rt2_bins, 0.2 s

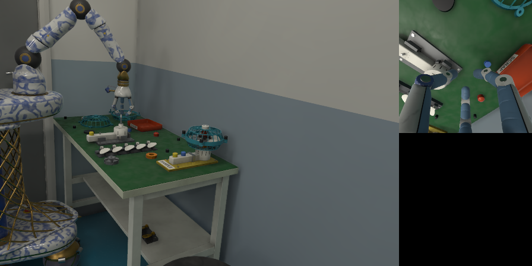R 406 -271 120, 0 0 -100, 99 -15 0, 36, tips 0 -26 146, 23 13 147, -22 13 146. Base. Camera -735 -1523 509, 81 53 -27, 57 -82 9

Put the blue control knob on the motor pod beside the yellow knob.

0 157 135 99 127 129 135 191 128 128 128 128 128 128 128 128 128 128 128 128
